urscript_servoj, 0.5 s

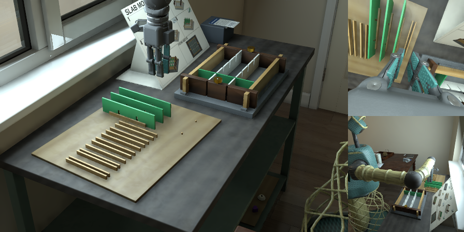R joints 94 38 84 100 92 86 -90, 761 -109 140, -1 0 -100, -48 -88 0, 20. Torso joints 596. Camera 633 1177 754, 5 -85 -52, -100 -6 0
servoj([1.6348, 0.6617, 1.4613, 1.7415, 1.6129, 1.4964, -1.5649])
rq_move(209)
set_torso([0.596])

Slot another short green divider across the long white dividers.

servoj([1.6002, 0.5791, 1.4542, 1.6031, 1.5859, 1.4669, -1.6182])
set_torso([0.594])
